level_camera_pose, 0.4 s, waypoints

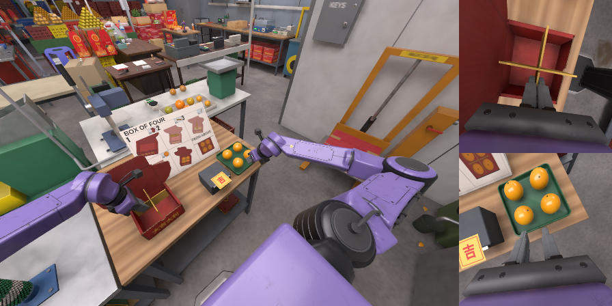R 110 562 500, -25 87 43, 86 0 50, 28. L -329 562 255, 19 97 17, 70 -1 -71, 6. Base. Head -38 46. Camera 1479, 0 72 69, 100 0 0
R528641375475587543586500550028 L418641314519597517570499429006 B500500500 E500500

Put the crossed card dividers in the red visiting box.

R527641375 L417660314518597518570500429024
